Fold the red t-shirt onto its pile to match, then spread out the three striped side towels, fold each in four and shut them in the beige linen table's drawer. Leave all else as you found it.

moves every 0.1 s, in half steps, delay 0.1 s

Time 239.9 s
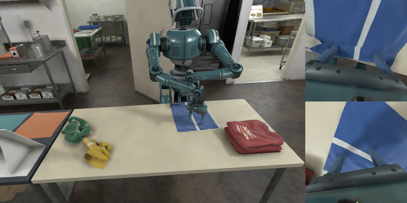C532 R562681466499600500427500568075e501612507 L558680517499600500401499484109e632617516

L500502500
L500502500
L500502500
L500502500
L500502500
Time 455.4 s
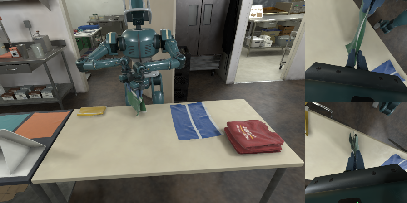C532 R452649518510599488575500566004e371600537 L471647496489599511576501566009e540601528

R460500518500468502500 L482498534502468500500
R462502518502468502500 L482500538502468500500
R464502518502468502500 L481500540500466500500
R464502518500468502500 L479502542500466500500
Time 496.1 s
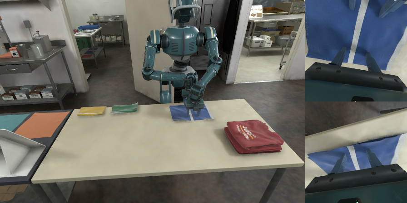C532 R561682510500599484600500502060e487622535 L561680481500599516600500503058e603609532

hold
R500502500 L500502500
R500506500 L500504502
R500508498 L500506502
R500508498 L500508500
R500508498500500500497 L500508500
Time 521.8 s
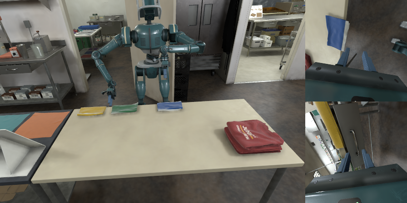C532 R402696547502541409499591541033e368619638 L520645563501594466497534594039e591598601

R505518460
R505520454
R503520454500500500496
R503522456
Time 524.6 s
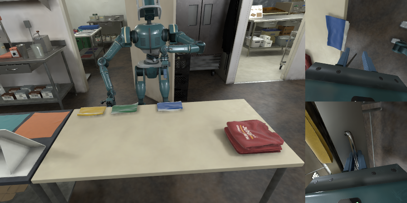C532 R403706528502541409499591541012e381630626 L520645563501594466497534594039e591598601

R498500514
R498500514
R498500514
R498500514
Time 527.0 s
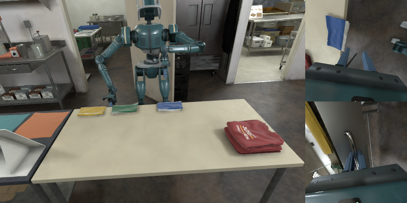C532 R402706542502540409499591540012e375627635 L520645563501594466497534594039e591598601

R500500514
R500500514
R501500512
R501500512
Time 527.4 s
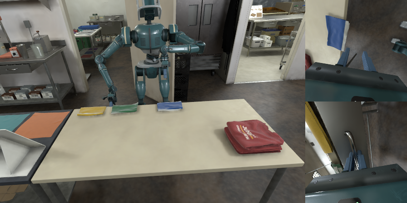C532 R402706545502540409499591540012e374627636 L520645563501594466497534594039e591598601

R500500514
R500500514
R501500512
R501500512
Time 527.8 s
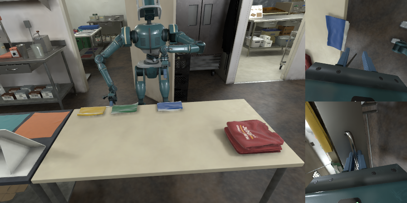C532 R402706547502540409499591540012e373626638 L520645563501594466497534594039e591598601

R500500514
R500500514
R501500512
R501500512
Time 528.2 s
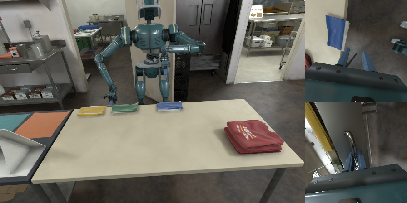C532 R402706550502540409499591540012e372626639 L520645563501594466497534594039e591598601

R502500514
R502502514
R503502512
R502502514
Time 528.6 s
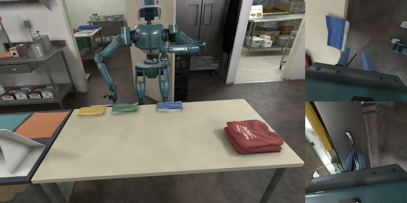C532 R402706552502540409499591540012e371625640 L520645563501594466497534594039e591598601

R502502514
R502502514
R503502512
R502502514
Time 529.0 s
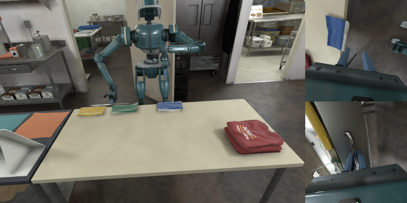C532 R402706555502540409499591540012e371625641 L520645563501594466497534594039e591598601

R502502514
R502502514
R502502514
R502502514
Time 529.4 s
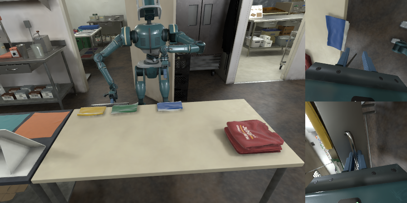C532 R402706557502540409499592540012e370624642 L520645563501594466497534594039e591598601

R502502514
R502502514
R502502514
R502502514
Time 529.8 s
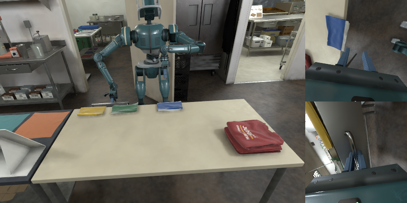C532 R402706560502540409499592540012e369624643 L520645563501594466497534594039e591598601

R502502514
R502502514
R502502514
R502502514
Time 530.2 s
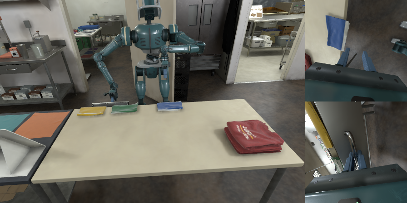C532 R402706562502540409499592540012e369623645 L520645563501594466497534594039e591598601

R502502514
R502502514
R502502514
R502502514
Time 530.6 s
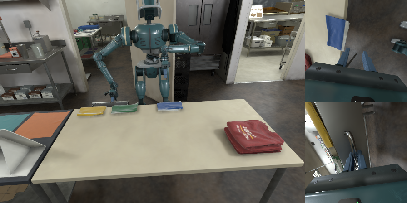C532 R401706565502540409499592540012e368623646 L520645563501594466497534594039e591598601

R502502514
R502502514
R502502514
R502502514
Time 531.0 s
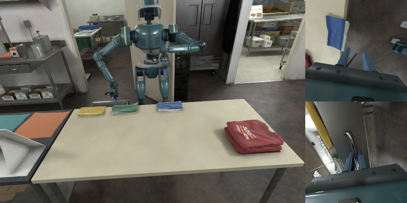C532 R401706567502540408499592540012e368622647 L520645563501594466497534594039e591598601

R502502514
R502502514
R504502515
R504502515
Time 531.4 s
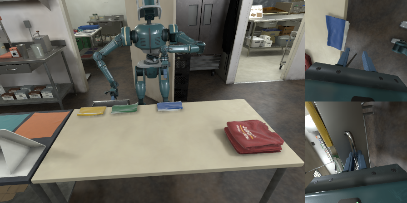C532 R401706570502540408499592540012e367622647 L520645563501594466497534594039e591598601

R504502515
R504502515
R504502515
R504502515
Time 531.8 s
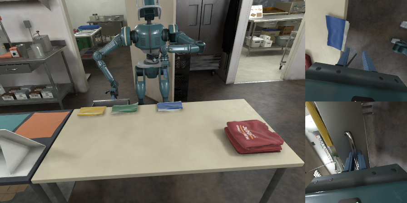C532 R401706572502540408499592540012e367621648 L520645563501594466497534594039e591598601

R504502515
R504502515
R504502515
R504502515
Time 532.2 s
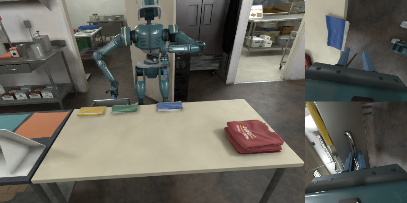C532 R401706574502540408499592540012e366621649 L520645563501594466497534594039e591598601

R504502515
R504502515502500498500
R504502515
R504502515
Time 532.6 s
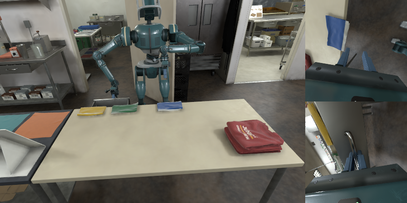C532 R401706577502541409499591541012e366620650 L520645563501594466497534594039e591598601

R504502515
R504502515
R504502515
R504502515
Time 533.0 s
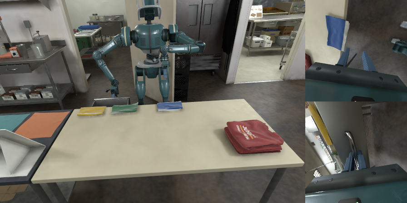C532 R401706580502541409499591541012e365620651 L520645563501594466497534594039e591598601

R504502515
R504502515
R504502515
R504502515
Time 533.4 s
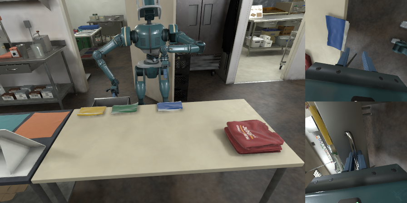C532 R401706582502541409499591541012e365619652 L520645563501594466497534594039e591598601

R504502515
R504502515
R504502515
R504502515
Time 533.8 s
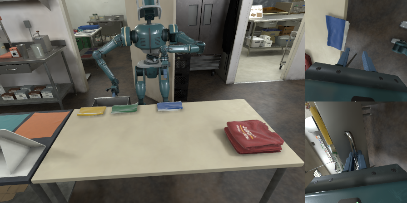C532 R401706584502541409499591541012e365619653 L520645563501594466497534594039e591598601

R504502517
R504502517
R504502515
R504502515
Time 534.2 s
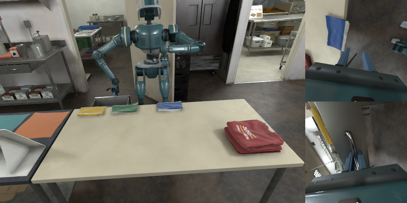C532 R401706587502541409499591541012e365619653 L520645563501594466497534594039e591598601

R504502515
R506502515
R506502515
R506502515
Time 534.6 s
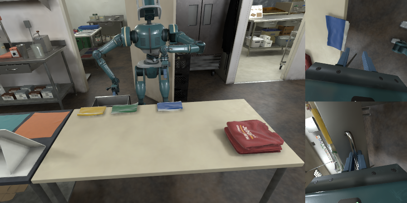C532 R401706589502541409499591541012e364618654 L520645563501594466497534594039e591598601

R506502515
R506502515
R506502515
R506502515
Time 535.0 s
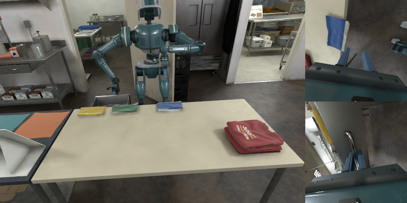C532 R400706592502541409499591541012e364618655 L520645563501594466497534594039e591598601

R506502515
R506502515
R507502513
hold
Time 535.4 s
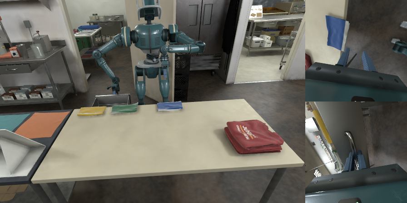C532 R400706594502541409499591541012e364618656 L520645563501594466497534594039e591598601

hold
hold
R500500500500500500500
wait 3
R504502500
R506502501500500498510
R508502501500500498506
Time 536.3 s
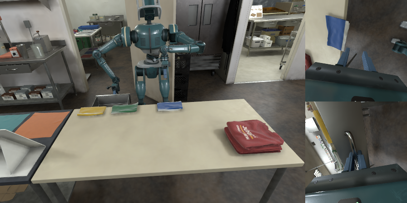C532 R400706595502540409499591540012e364618656 L520645563501594466497534594039e591598601

R508502503500500498517
R500498504
R499496510500500500512
R499490524
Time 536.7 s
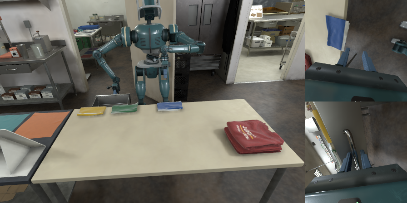C532 R401705596502541409500591541030e364618656 L520645563501594466497534594039e591598601

R498484536
R498486536
R499490526
R499494512
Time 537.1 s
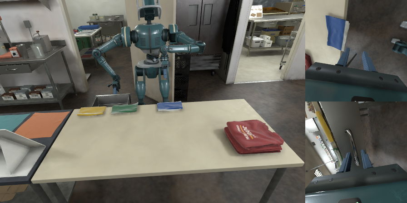C532 R401703603502541409499591541030e363615658 L520645563501594466497534594039e591598601

R500498504
hold
hold
R502482500504500500500
R504460498508500499504 L502500498
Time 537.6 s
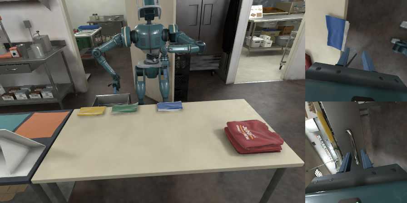C532 R401701603502542409499591542030e362613658 L520645563501594466497534594039e591598601

R510438497512500499500 L506500499498500500500
R517424496516500502503 L508502499496500500500
R521416494518500502500 L508504499494502499500
R527416491516500500504 L508504497492500501500
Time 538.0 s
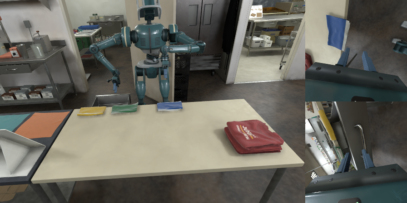C532 R404686602502552414499586552036e357598657 L521646563502593463498537593039e592599602

R538422488512498499500 L513504495490500501500
R548428483508498501503 L515508494488500501503
R561440477 L519512492484500500500
R570454470500500498500 L523518491480502502500
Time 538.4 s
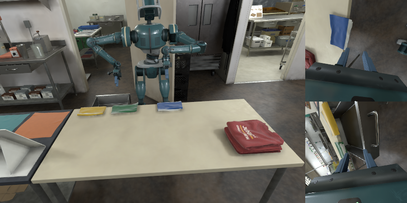C532 R412672600502558418498582558043e356591657 L524647562501590456497544590042e596600605

R570468468498498496500 L525522489477502503500
R545482477 L523522491479502506500
L515516496488500503500
L504506498494500501500
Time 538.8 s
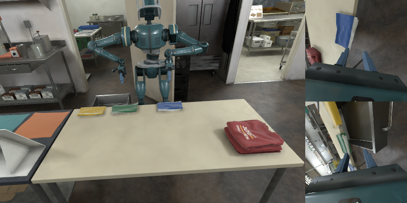C532 R424666594504557418499582557043e357599655 L529651560498582443497557582042e602603611

hold
R500502500
R502502498500500500514 L502500500500500500516
R512502485 L504506496496500500500
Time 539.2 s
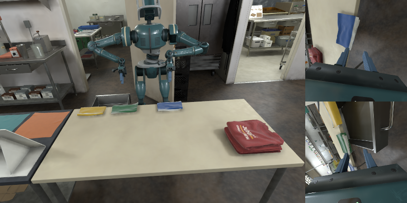C532 R424667594504557418499582557044e358599655 L529652560498582442497558582044e602603611

R524502468498500498510 L509512493490500501510
R542504450494498497500 L513520489484500502500
R553504438492498497497e528572463 L517524488477500503493
R560506434494498495500 L518528486475500505500
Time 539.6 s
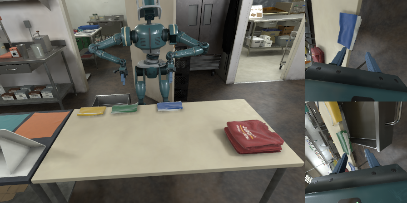C532 R432667584505555416500584555051e361611650 L532655557497574433496567574058e604606615

R564508435494498495500 L515528488475502505492
R567508439492498497500 L514526487477502503500
R571508446490498497500 L512526487478500501500
R574508450491498495500 L510526487480500502500
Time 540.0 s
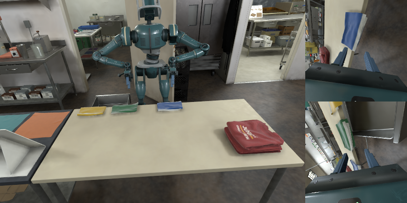C532 R445669573508551414502586551051e372626641 L534661555495563423495577564050e606611621

R576510452491498495500 L505526489479500504500
R578510454491498495500e565550459 L505524489479500504500
R579510457491498495500 L505524489482502502500
R579510459491498495500 L505522489482500502500
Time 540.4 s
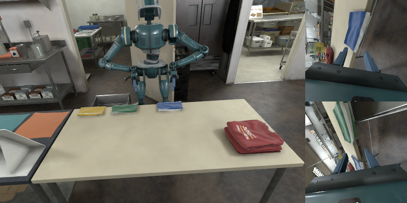C532 R463671561511543410505590544051e386638632 L536667552493549413494586550050e606616624

R581512461491496495500 L505522491482500502503
R583512463491496495500 L503520490484500502500
R582512467491498495504 L503520490484500502505
R584512469489498495500e577524475 L503520490484500502500
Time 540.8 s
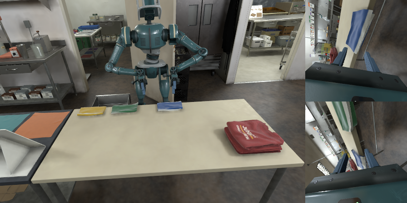C532 R479674554514537408507592538051e402646627 L537671550493539408492591540055e604621626

R586512473489496495507e577518475 L503520492486500500503
R587512476489496495500e579516481 L501518492488500501500
R583514479491498495500e578514487 L501516492488500501500
R568510486493498495500e566508489 L501512494490502501500
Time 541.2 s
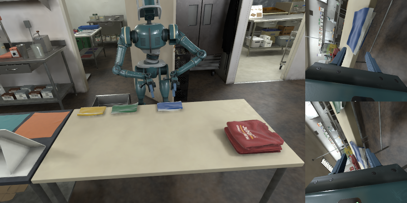C532 R499677547517528405510595529058e420650622 L537675548493528404492595529058e602625626

R549508494494498497500 L500510496494502501500
R525504497
R508502499 L498502500500500500503
hold
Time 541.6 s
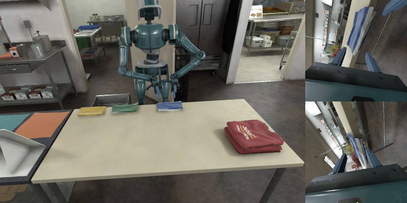C532 R506678546518525405511596527058e426650622 L537676547492525404491596526058e601626627

hold
L502500500
R500500500498500500500
hold
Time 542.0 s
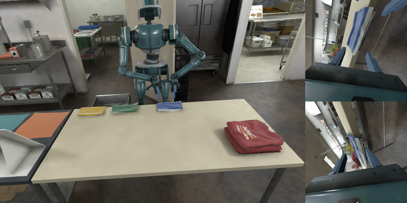C532 R506678546518524405511596526058e426650622 L537676547492526404491596526061e601626627

hold
hold
R500508496498500500500 L503506494496498500500
R501514488496502502500 L508512487494498499500
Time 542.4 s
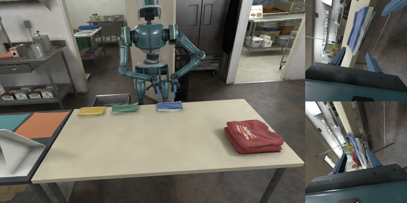C532 R506679546517523404511596525058e426650622 L538677546493524403491597525061e601626627

R504520478492502501500 L510518479492498499500e487508490
R507522471490502501500 L511520473490498499500
R506524466492504501500 L510520467490498499500
R508520465494502501500 L508520465494498499500
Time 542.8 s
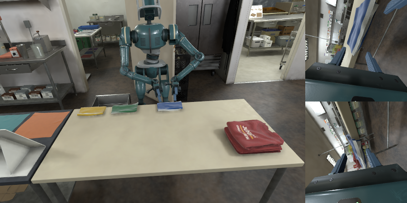C532 R508684539515517403511598519058e432650620 L540681540494517402492598518061e597629625

R506516462 L504516462
R505512460 L500512462498500500500
R505508458 L500508462
R507506458 L498506464
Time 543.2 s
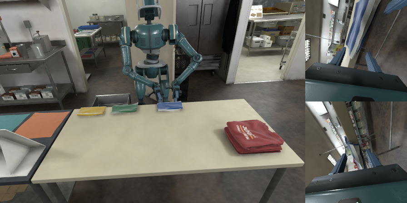C532 R509686531515516402510598518058e439648617 L540684532495516401492598517061e593631622

R504504466 L499502470
R503500476 L499502478
R501500488
L498500498
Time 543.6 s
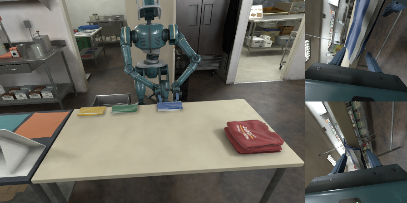C532 R509686526515516403510598518058e442646615 L540684528495516401492598517061e590631620

hold
hold
R500498498500502502490 L500496498502500498487
R500494498500502502478 L500494496502502498475
R500492496 L501492494
